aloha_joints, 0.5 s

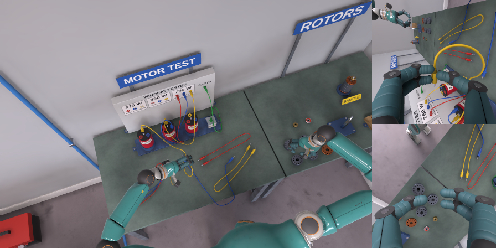R joints 120 116 -86 119 116 -82 -18, 398 -383 192, 8 20 -98, 69 70 20, 22, tips 0 -20 130, 12 19 130, -12 19 131. L joints 116 95 -84 117 -30 37 118, 490 118 269, 20 -85 -49, 1 50 -87, 4, tips 0 12 130, 12 -7 130, -12 -9 132. Torso joints 393. Base. Camera 80 200 1548, 42 -8 -90, -30 -95 -5
[2.029, 1.653, -1.474, 2.042, -0.517, 0.650, 2.059, 0.03, 0.000, 0.012, 0.130, 0.012, -0.007, 0.130, -0.012, -0.009, 0.132, 2.091, 2.030, -1.506, 2.069, 2.016, -1.423, -0.318, 0.17, 0.000, -0.020, 0.130, 0.012, 0.019, 0.130, -0.012, 0.019, 0.131, 0.393, 0.000, 0.000, 0.000]

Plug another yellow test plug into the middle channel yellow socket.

[2.024, 1.638, -1.476, 2.022, -0.514, 0.655, 2.052, 0.00, 0.000, -0.005, 0.118, 0.012, 0.004, 0.123, -0.012, 0.007, 0.122, 2.086, 2.014, -1.511, 2.051, 2.015, -1.420, -0.322, 0.18, 0.000, -0.021, 0.130, 0.012, 0.019, 0.130, -0.012, 0.019, 0.130, 0.393, 0.022, -0.001, 0.000]
